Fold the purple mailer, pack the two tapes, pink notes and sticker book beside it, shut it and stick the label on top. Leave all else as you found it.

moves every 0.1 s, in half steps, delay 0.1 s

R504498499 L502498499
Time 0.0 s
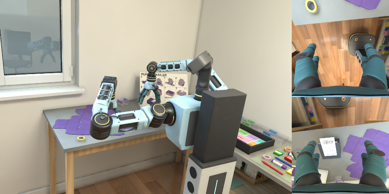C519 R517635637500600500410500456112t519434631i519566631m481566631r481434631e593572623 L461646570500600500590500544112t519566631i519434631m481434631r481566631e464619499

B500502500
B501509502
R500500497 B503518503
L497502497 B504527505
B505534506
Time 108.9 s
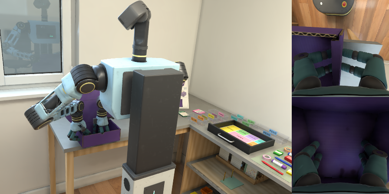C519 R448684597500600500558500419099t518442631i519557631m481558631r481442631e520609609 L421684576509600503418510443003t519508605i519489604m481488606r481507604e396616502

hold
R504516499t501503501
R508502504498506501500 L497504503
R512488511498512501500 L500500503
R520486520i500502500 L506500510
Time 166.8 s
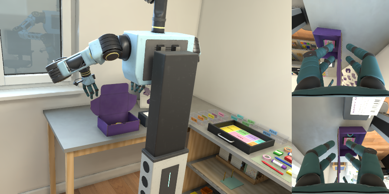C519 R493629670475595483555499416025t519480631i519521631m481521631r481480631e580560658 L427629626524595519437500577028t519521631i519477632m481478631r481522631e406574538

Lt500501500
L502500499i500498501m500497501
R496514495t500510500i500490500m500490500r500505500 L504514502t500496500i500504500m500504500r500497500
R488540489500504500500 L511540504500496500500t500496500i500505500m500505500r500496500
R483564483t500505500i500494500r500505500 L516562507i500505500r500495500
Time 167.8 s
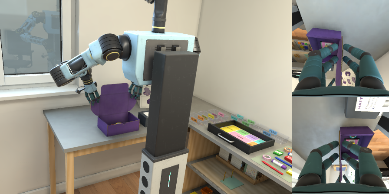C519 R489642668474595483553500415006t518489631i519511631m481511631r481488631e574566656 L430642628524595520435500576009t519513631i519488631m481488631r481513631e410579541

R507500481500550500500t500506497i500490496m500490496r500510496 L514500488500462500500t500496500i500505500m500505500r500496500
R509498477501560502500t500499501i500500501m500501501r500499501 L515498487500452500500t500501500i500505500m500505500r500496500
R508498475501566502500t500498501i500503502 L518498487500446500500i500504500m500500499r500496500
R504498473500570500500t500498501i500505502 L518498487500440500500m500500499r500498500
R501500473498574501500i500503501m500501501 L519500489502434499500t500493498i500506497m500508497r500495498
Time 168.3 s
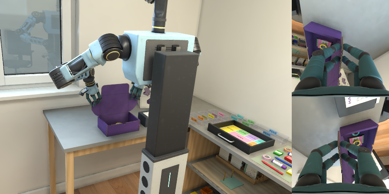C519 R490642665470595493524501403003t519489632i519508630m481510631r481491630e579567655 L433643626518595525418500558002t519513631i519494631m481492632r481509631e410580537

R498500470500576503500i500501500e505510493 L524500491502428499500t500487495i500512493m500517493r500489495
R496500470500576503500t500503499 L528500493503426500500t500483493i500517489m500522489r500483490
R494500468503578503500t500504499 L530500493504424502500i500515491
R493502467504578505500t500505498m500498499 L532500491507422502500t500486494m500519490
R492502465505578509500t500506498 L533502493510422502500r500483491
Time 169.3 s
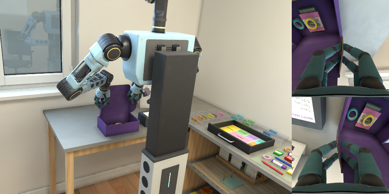C519 R489644653474591533423501436005t519490631i519511631m481510631r481489631e577580648 L444644623480591537411500454000t519511631i519497630m481493631r481507630e424594533

R505524462529544528500m500501500 L535524479538456515500
R512528461536528530500 L529530473541474521500
R519534461541512531500t500502500 L527536467545490525500
R523540462547500528500 L525542464547500531500
R523544465550492526500t500501500e512532461 L522546464545508535500
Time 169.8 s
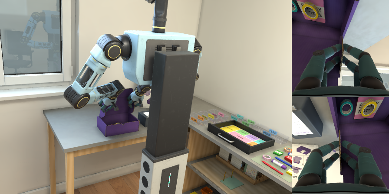C519 R491648647469577556410495456003t519491630i519511631m481510631r481489631e578588641 L448648619461577551425505434000t519510631i519497630m481493631r481507630e431599526

R523546468552488524500 L520548465545512538500
R522548471553486523500t500500501 L517550467542516541500
R517532480537486513500t500499500 L514534476527516529500
R508502494509488498500 L505504491501512510500
R500482503491492489500 L498484501486508496500
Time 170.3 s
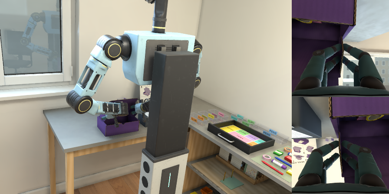C519 R495657642454547575414497449004t518490631i519511631m481511631r481489631e579594633 L451657614449547572419504441000t519510631i519497630m481494631r481507630e436601519

R497482505488496489500 L498482504485504494500
L500490503492502496500
R500494500
hold
Rt500501500
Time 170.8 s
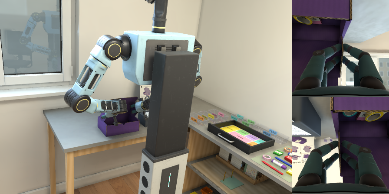C519 R495655643454553571416499446005t519489631i519511631m481511631r481489631e581592635 L451655614453553570417501444000t519510631i519497630m481493631r481507630e433599518

Rt500494500i500506500m500506500r500494500 L502500499
Rt500480500i500518500m500518500r500482500
Rt500473499i500523500m500523500r500477500
Rt500481500
Rt500492500
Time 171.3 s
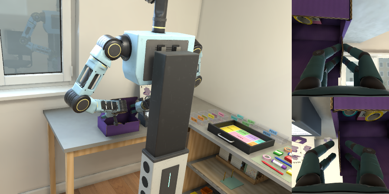C519 R495655643454553571416499446034t519473631i519523631m481524632r481476632e581592635 L451655614453553570417501444000t519510631i519497630m481493631r481507630e433599518

Rr500496499
R503498495t500501500
R513484478
R525470458 Li500515492r500482489
R530458439
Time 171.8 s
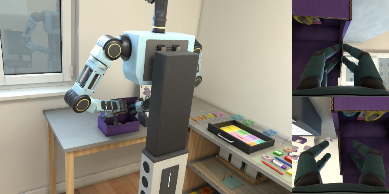C519 R495654642454553571416499446052t519465631i519534631m481534631r481466631e581592635 L451655614453553570417501444000t519510631i519497630m481493631r481507630e433599518

R525454427500502500500e510506487
R502454409500504500500e482524476
R481452396500506497500
R467440395500506497500
R463426403
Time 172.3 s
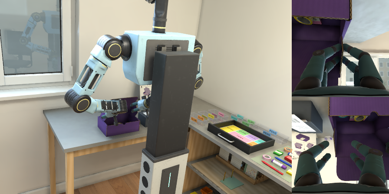C519 R498645626455553572415499447052t519466631i519534631m481534631r481466631e581595631 L451655614453553570417501444000t519510630i519497630m481493631r481507630e433599518

R466412432497504497500
R470406465495502497500e470520468
R470416504492502496500e481510487
R467432533492500496500
R474458535
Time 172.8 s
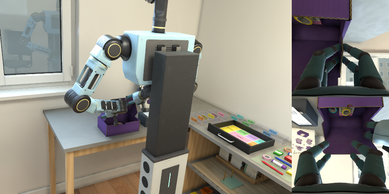C519 R491629614458557571414500449052t519466631i519534631m481535631r481466631e573601624 L451655614453553570417501444000t519510630i519496630m481493631r481507630e433599518

hold
R495492507500500500500
hold
hold
hold
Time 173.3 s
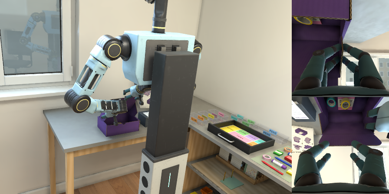C519 R488623618459559570414500449052t519466631i519534631m481535631r481466631e571600625 L451655614453553570417501444000t519510630i519496630m481493631r481507630e433599518

R500498503493500495500
R500496506486500493500
R500494506481500490500
R499498508480498488500
R491514518481498490500
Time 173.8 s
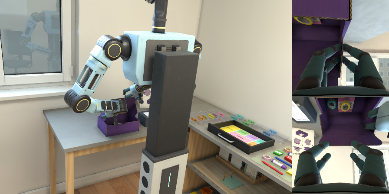C519 R487623619461564566414500449052t519466631i519534631m481535631r481466631e571600625 L451655614453553570417501444000t519510630i519496630m481493631r481507630e433599518

R485534528484498490500
R480552538485500492500
R478558542489500493500
R478554539496500498500
R481546534507500505500
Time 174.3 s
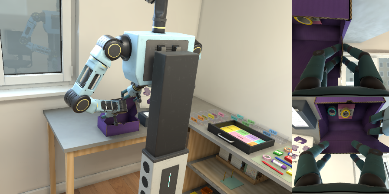C519 R484630625466574558414500449052t519466631i519534631m481535631r481466631e570600627 L451655614453553570417501444000t519510630i519496630m481493631r481507630e433599518

R488532523522500513500
R494520515536500522500
R498510510546500527500
R498506504547498528500
R498502501535498520500
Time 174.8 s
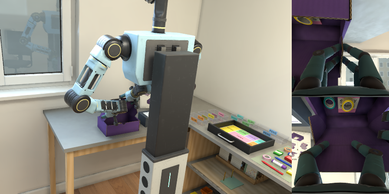C519 R481637631459557571414501449052t519466631i519534631m481535631r481466631e572600626 L451655614453553570417501444000t519510630i519496630m481493631r481507630e433599518

Li501515492r501482490
hold
Rm500499500
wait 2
Lt500494498i500508497m500510496r500491496
Lt500501500i500501500m500501500r500501500
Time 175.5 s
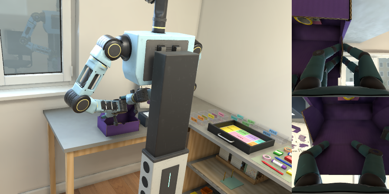C519 R480637631455546576414501449052t519466631i519534631m481534631r481466631e572600625 L451655614453553570417501444000t519511631i519496630m481493631r481508630e433599518

Lt500502500i500498500m500498500r500502500
Rt500501500 Lt500504500i500496500m500496500r500504500
Lt500510500i500485500m500487499r500510500
Lt500523500i500471500m500475499r500523500
Rr500499501 Lt500531500i500464500m500466499r500532500
Li500470500m500472500r500528500
Li500482500
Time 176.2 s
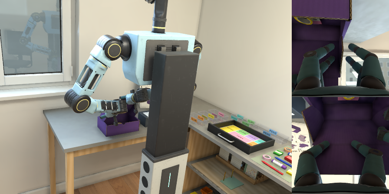C519 R480637631455546576414501449052t519466631i519534631m481534631r481466631e572600625 L451655614453553571417501444043t519532631i519473631m481472631r481527631e433599518

Rm500500499
Rr500501500
hold
Ri500500501m500501500 L510490487
L523474465
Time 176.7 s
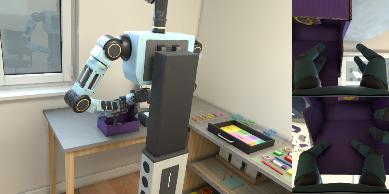C519 R480637631455546576414501449052t519466631i519534631m481534630r481465632e572600625 L451655614453553571417501444074t519546631i519455631m481455631r481545631e433599518

Rr500501499 L526462444499502498500e486484468
L516458432496502498500
Rr500501499 L484466428488504495500
L440478428478508490500
Ri500500499m500501501 L404486442466508481500
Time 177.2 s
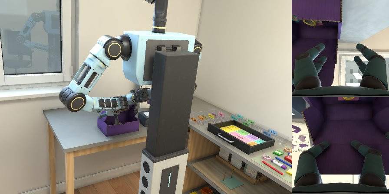C519 R480637631454546576414501449052t519466631i519534632m481534631r481466631e572600625 L451648601456559568416501446075t519546631i519455631m481455631r481545631e427593509

L386488467451506473500
L385486503441504466500
Rt500499500 L392484536434502461500
Ri500501500 L403484571433500460500
Rm500499500 L414486600434500459500
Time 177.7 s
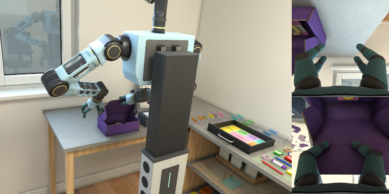C519 R480637631455546576414501449052t519466631i519534631m481535632r481466631e572600625 L430648599472586543415499448075t519546631i519455631m481455631r481545631e412579509

Rr500499501 L437492624441500461500
L463498633448502463500
R503502497511500507500m500499499 L497508633460502468500
R506504495526500515500e493502495 L531518628475502476500
R508506491541500523500e487506487 L564530616487500485500
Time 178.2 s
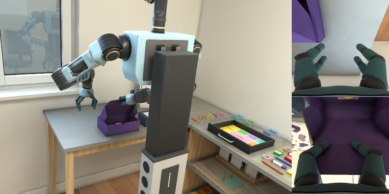C519 R480637631454543578414501449052t519466631i519534631m481534631r481465631e572600625 L420649623497600508414501448075t519546631i519455631m481455631r481545631e412582540

R509506489548500530500e480510483 L589536606494500492500
R508508488553498532500 L605540595496500498500
R507508489553498532500 L618540581495500504500
R505510491555498532500r500501499 L614542558497500505500
R505510491555498532500 L598548527497500505500
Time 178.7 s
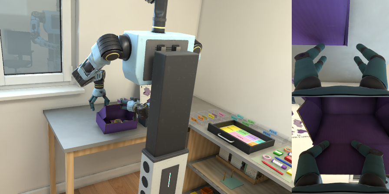C519 R481638630449505586414500449052t519466631i519534631m481534631r481465632e568602621 L439656644502600501414503449074t519546631i519455631m481455631r481545631e429584567

R502510490553498532500t500501500 L571544503
R501510489553498532500 L540530492i500498500
R501508492545500525500t499502500
R499504493530498517500r500499500 L506506495
R502500490500500500500t499503500m500501500e507504489 Lt500497501
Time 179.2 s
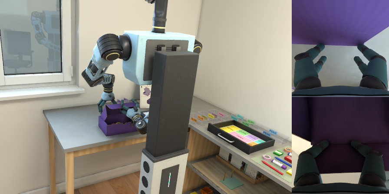C519 R482639628452465580414500449053t519464631i519534631m481534631r481467631e557605612 L449662646501600500414500449078t519548631i519454631m481455631r481545631e439585574

R507496486469500482500e554500515 Lt500496501
R510492478445500468500e584496529
R512488474432500463500t500502500e587492532 Lt500496500
R511484467428500458500m500500501r500499501e576490525 Lt500496500
R509478467426498458500t501500500e561488520
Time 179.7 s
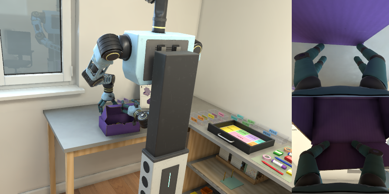C519 R484639625449497586414500449051t518467631i519534631m481534631r481466631e566605613 L450662646500600499414500449076t518546631i519454631m481455631r481545631e439585574

R506472466426498458500t500499500e543490511
R503468466427498459500e525494505
R500468469427500459500t500499500r500501500e506500500
R497470471426500458500
R492474475426498458500
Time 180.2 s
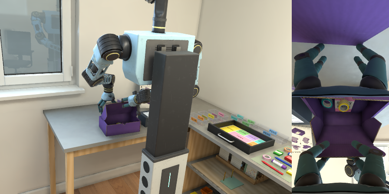C519 R485635619458555572414501450052t518466631i519534631m481534632r481465632e575604616 L450662646500600499414500449075t518546631i519454631m481455631r481545631e439585574

R489476478426498458500
R486484480426498458500
R486494480427498459500
R490500482441498466500e439500499
R494500487462498480500m500501499e460498505
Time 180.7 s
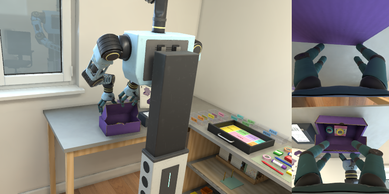C519 R483633614481593533414500449052t519466631i519534631m481533632r481466631e566605613 L450663646500600499414500449075t518545631i519454631m481455631r481545631e439585574

Re480496507
hold
Lt501499500
hold
Lt501500500
hold
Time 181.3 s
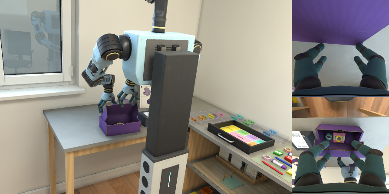C519 R482633613487597521415500448052t519466631i519534631m481534631r481466631e561605614 L450663646500600500414500449074t519544631i519454631m481455631r481545631e439585573

R505510491495506497500m500501501 L504504507508504494500
R510528481485514492500 L506510523520512478500t500501500
R514542473484516490500 L507524528527514470500
R514546473 L507540515524510475500
R510548478504506502500 L504544502516504484500t499498501
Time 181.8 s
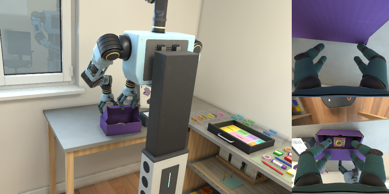C519 R484638610492598516411500454052t519466631i519534631m481534631r481466631e561606611 L451664649511599508412514454079t520549630i519454631m481455631r481545631e438586572

R507550486522502510500 L503548497t498495502
R503552495534500516500 Lt498494503
R500552500539500519500 L502548499509500489500t498493503
R492494512491500495500 L494506508499500498500t498492504i500501500
Lt498491504
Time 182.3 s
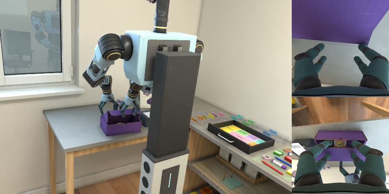C519 R486647607484593532410501455052t519466631i519534631m481535631r481466631e566606609 L451664649510599509412513455079t519549629i519454631m481455631r481545631e440585573

Rm500499500 Lt498491503
hold
R500494497
Lt500500499
Lt501504498
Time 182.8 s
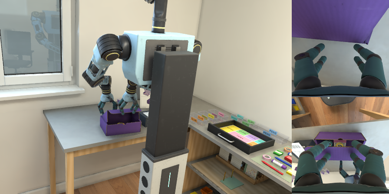C519 R485644609490597521410500455052t519466631i519534631m481534631r481466631e564607609 L450665651511599508412513455069t517540633i519455631m481455631r481545631e440585574

Lt502505498
Lt501504499
Rm500500499 L503498500
R505498496500502500500 L509492511506504498500
R509498495500506500500 L516488523510508494500
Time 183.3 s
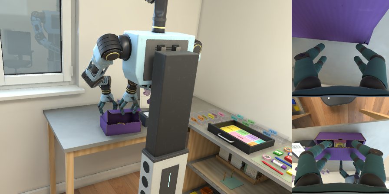C519 R485644608490597521410500455052t519466631i519534631m481534631r481466631e564606609 L450665650512599509412515455074t518545631i519455631m481455631r481545631e439586573

R509498492 L515500521512508493500
R508498491 L510518512511504491500
R506500492 L504532502509502492500
R504502492m500500501r500500499 L503536497506500492500
R502506493 L505530491
